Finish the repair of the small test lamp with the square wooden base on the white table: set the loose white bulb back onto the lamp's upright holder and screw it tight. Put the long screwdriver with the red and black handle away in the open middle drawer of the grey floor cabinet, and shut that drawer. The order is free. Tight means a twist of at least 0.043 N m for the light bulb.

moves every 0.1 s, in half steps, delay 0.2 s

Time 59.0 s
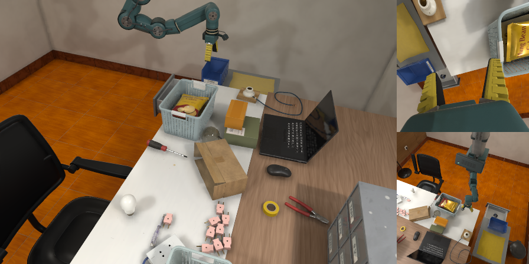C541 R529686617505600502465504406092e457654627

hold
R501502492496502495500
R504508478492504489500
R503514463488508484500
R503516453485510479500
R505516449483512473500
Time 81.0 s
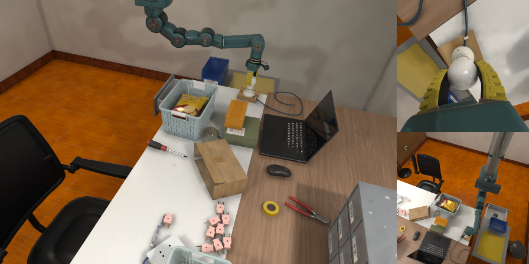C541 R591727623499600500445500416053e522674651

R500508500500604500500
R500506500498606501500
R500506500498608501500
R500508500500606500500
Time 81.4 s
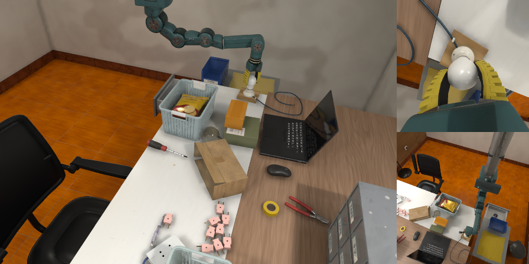C541 R591727623500600500405500469053e522674651

R500508500500606500500
R500506500500606500500
R500506500500606500500
R500508500500606500500
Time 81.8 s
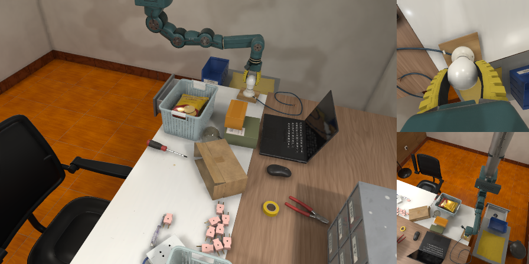C541 R591727623500600500412500547053e522675651

R500508500500606500500
R498506501500608500500
R498506501500608500500
R498508501500606500500
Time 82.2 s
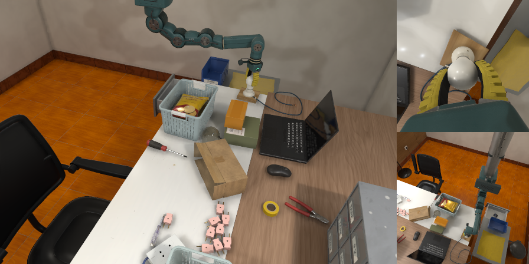C541 R591728623500600500471500596053e522675651

R498508501500606500500
R498508501500606500500
R498508501500606500500
R498508501500606500500
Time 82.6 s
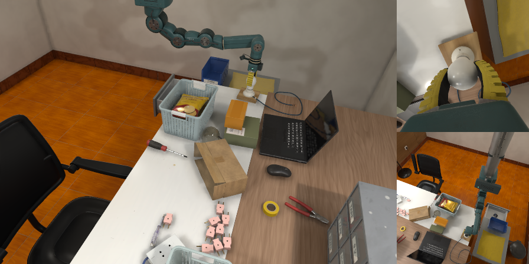C541 R591728623500600500549500587053e522675651

R498508501500606500500
R498508501500606500500
R498508501500606500500
R498508501500606500500
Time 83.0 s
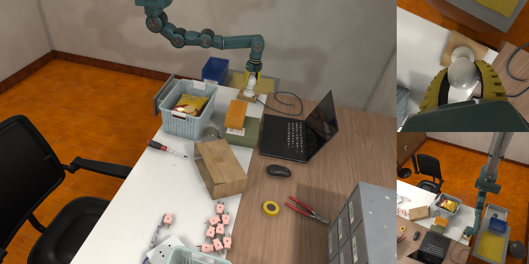C541 R591728623500600500596500527053e522675651

R498508501500606500500
R498510501500606500500
R498510501500606500500
R500508500500600500500
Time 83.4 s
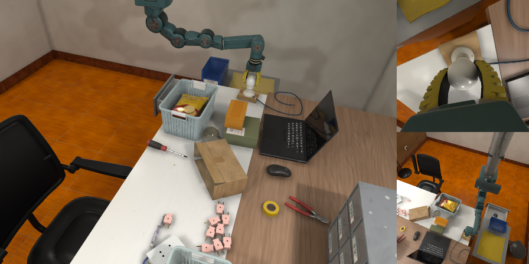C541 R591728623500600500587500450053e522676651

R500508500500586500500
R500508500500566500500
R500508500500544500500
R500508500500526500500
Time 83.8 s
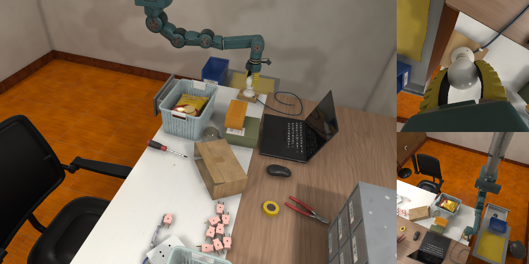C541 R591728623500600500532500405053e522676651

hold
hold
R500500500
hold
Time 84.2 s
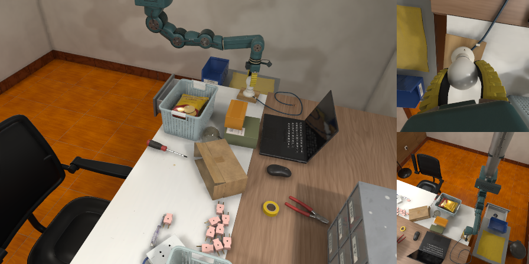C541 R591728623500600500510500401053e522676651

hold
hold
R500500500500500500518
R500502500
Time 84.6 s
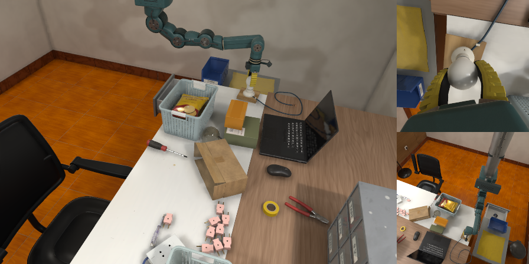C541 R591728623500600500510500401053e522676651

R500506500
hold
hold
hold
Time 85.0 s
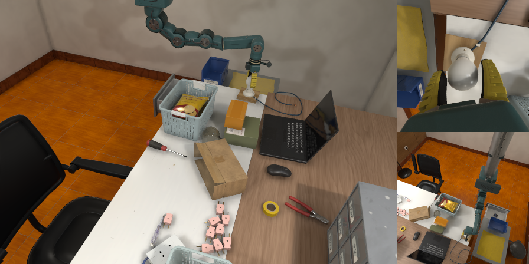C541 R591729623500600500510500401075e522676651

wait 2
R500498500
R500498500500486500500
R500498500500464500500
R500500500500438500500
R500500500500414500500
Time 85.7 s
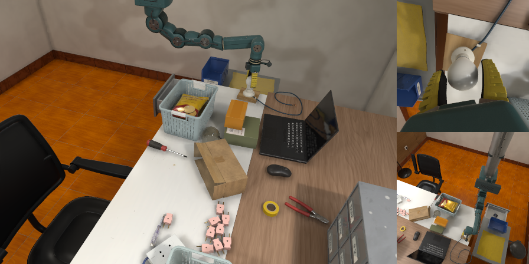C541 R591728623500600500518500402075e522676651

R500500500500400500500
R500500500500394500500
R500500500500394500500
R499500498501394502500
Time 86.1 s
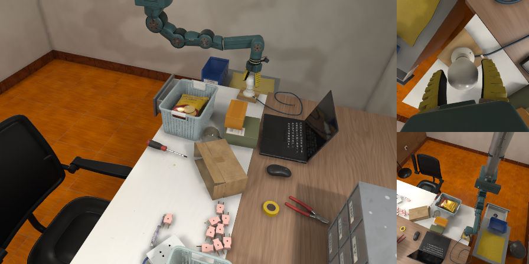C541 R591728623500600500574500433075e522676651

R499500498501394502500
R500498500500396500500
R501498502500396500500
R501498502500394500500
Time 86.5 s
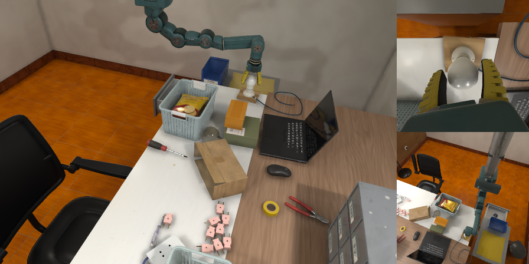C541 R591728623499600500600500507075e522676651

R500500500500394500500
R497500500500394500500
R500500500500396500500
R500498500500396500500
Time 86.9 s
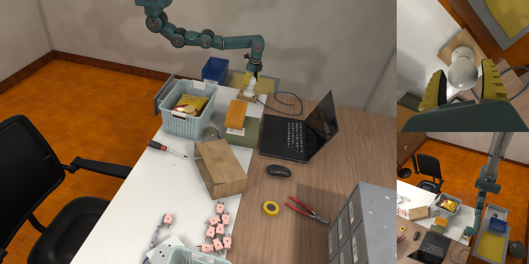C541 R591728623500600500565500576075e522676651

R500498500500394500500
R500500500500394500500
R500500500500394500500
R500500500500396500492
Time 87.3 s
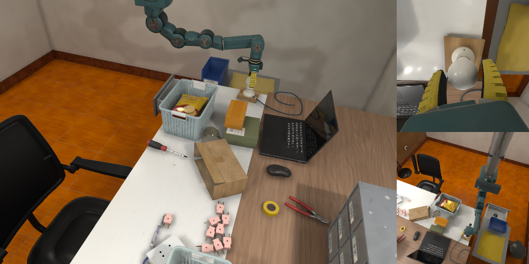C541 R591728623500600500491500600075e522676651

R500500500500406500500
R500500500500420500500
R500498500500442500500
R500500500500464500500
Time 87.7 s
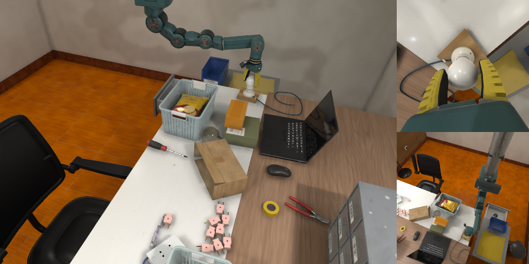C541 R591728623500600500427500568067e522677651

R500500500500482500500
hold
hold
R500500500500500500481
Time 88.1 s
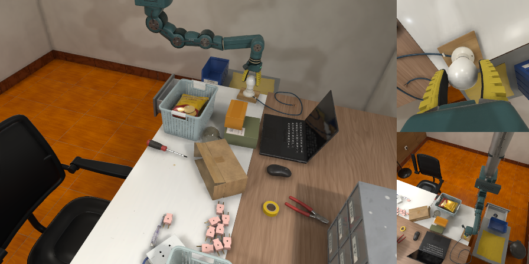C541 R591728623500600500412500548067e522676651

hold
hold
hold
hold
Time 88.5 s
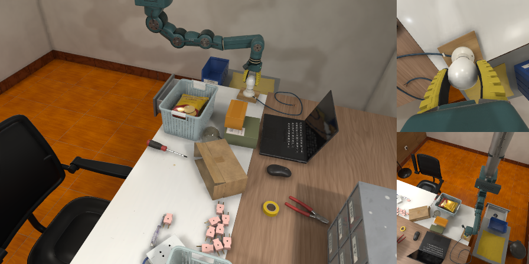C541 R591728623500600500412500548056e522676651

R500500500500500500492
hold
hold
R500500500500506500500
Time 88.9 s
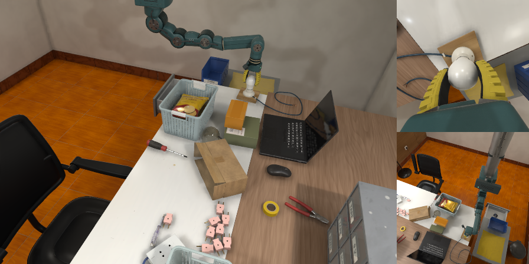C541 R591728623500600500412500548054e522677651

R500502500500524500500
R500504500500548500500
R500506500500574500500
R500508500500594500500
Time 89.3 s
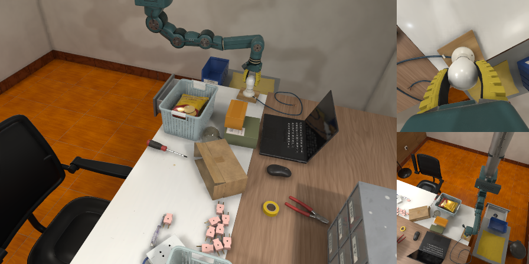C541 R591728623500600500419500559054e522677651

R500508500500604500500
R500508500500604500500
R500508500500604500500
R502508499500604500500
